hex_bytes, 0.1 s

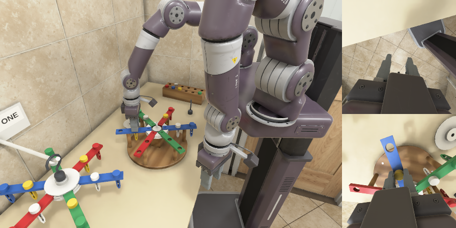R -151 541 692, 0 100 0, -1 0 100, 23. L 120 479 373, 1 100 1, 72 -1 70, 38. Base. Camera 1465, 0 56 83, 100 -1 0

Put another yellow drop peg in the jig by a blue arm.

805806800800800800A39800800800800800800990800800800
